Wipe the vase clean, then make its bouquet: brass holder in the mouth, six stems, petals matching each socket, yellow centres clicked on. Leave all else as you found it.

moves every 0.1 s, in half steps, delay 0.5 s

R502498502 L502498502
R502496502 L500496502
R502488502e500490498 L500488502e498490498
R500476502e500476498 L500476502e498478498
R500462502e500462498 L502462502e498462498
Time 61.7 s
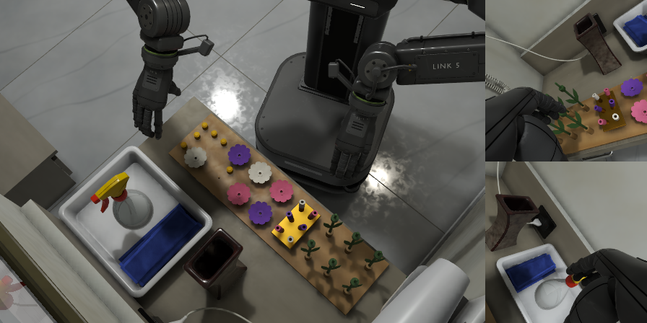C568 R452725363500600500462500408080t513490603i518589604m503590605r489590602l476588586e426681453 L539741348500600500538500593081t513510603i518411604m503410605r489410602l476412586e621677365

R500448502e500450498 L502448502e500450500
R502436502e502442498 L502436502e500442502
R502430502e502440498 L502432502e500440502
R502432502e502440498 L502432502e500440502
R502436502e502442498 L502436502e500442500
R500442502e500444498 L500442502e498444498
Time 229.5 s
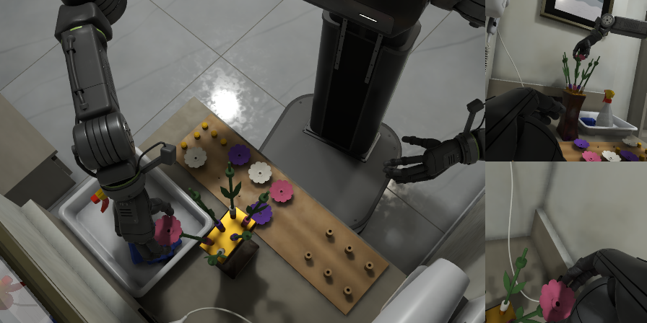C568 R459707300529595510491513401047t514511605i518571606m503571606r492533556l482533550e430670392 L567750350418547533553540575081t513511603i517411604m503410606r489410602l476412586e632706415

hold
hold
Rt500502500
Rt500501500i500499500m500499500
Rt500499500i500501500m500501500
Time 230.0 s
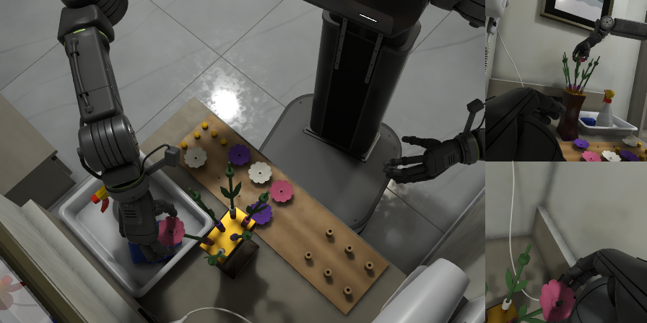C568 R460709300529595510491513401047t514511605i518571606m503571606r492533556l482533550e430671392 L567750350418547533553540575081t513511603i517411604m503410606r489410602l476412586e632706415

Ri500502500m500502500
Rt500498500i500503500m500503500
Rt500497500i500503500m500503500
Rt500493500i500506500m500506500
Rt499493500i501505500m501505500
Rt499494500m502504500
Ri502501500
hold
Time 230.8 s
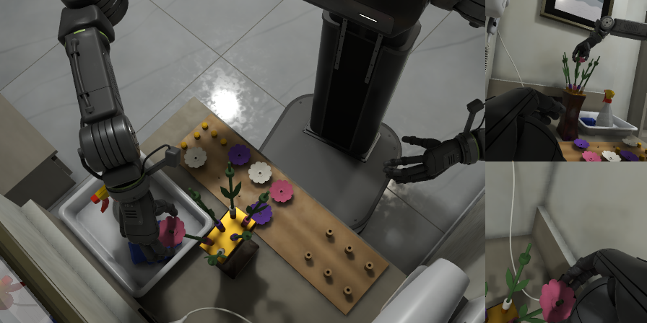C568 R460710300529595510491513401051t514509605i518573606m503573606r492533556l482533550e430671392 L567750350418547533553540575081t513511603i517411604m503410606r489410602l476412586e632706415

hold
R500496502
R494478500
R486460501
R477450511
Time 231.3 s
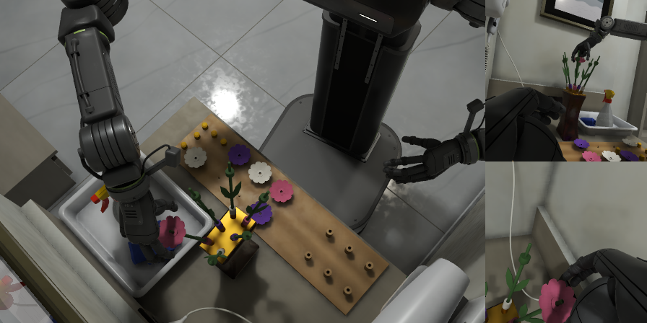C568 R460710300529595510491513401065t513500605i520578606m505579606r492533556l482533550e430671392 L567750350418547533553540575081t513511603i517411604m503410606r489410602l476412586e632706415

R470454530500500502500
R463478560498500504500
R463506588498500506500
R464536610496500508500e456506609
R470560620497500510500e462512614
R478576619497500512500
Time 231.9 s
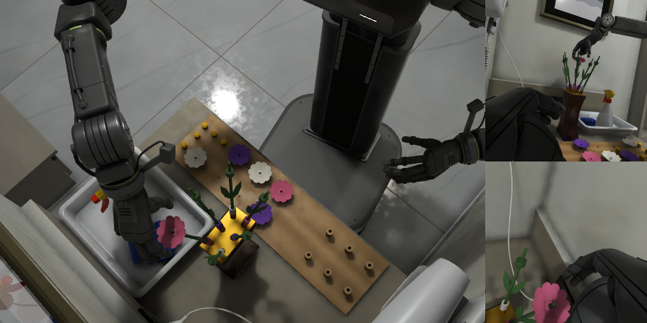C568 R458705300529595510491513401065t513500605i520578606m505579606r492533556l482533550e430669392 L567750350418547533553540575081t513511603i517411604m503410606r489410602l476412586e632706415

R488588615497500512500
R494596610497500512500
R500600606497500512500
R503606602497500512500
R507608596497500512500
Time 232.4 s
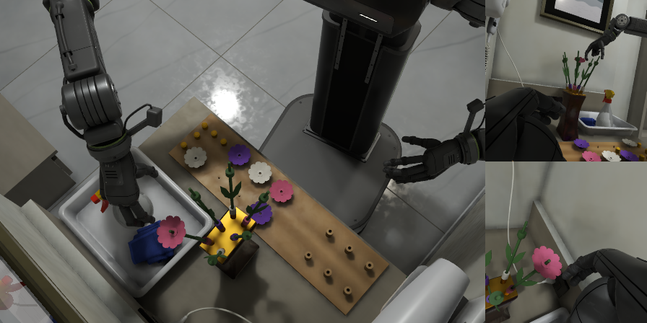C568 R451708319524597507490510401065t513500605i520578606m505579606r492533556l482533550e422670414 L567750350418547533553540575081t513511603i517411604m503410606r489410602l476412586e632706415

R511614592497500512500
R515616585497500512500
R518620581497500512500
R522622577497500512500
R524624571497500512500
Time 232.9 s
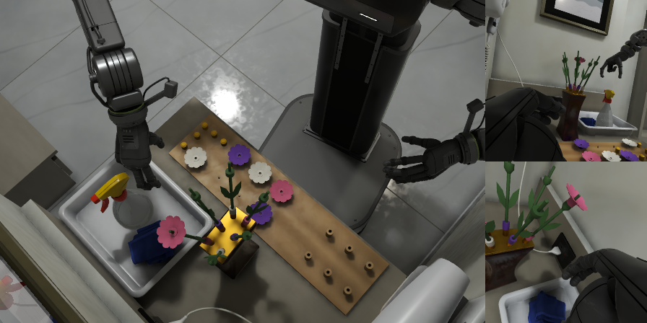C568 R449728340515599505488506401065t513500605i520578606m505579606r492533556l482533550e421675433 L567750350418547533553540575081t513511603i517411604m503410606r489410602l476412586e632706415

R525626565497500510500e521550519
R527626555497500510500e524558509
R526622545496500508500e526560503
R520604529
R513582517498500504500
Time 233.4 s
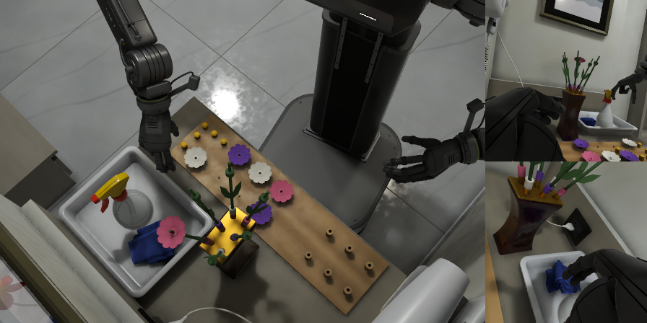C568 R452752357506600502488503401065t513500605i520578606m505579606r492533556l482533550e424682444 L567750351418547533553540575081t513511603i517411604m503410606r489410602l476412586e632706415

R506550508
hold
hold
R500502500
hold
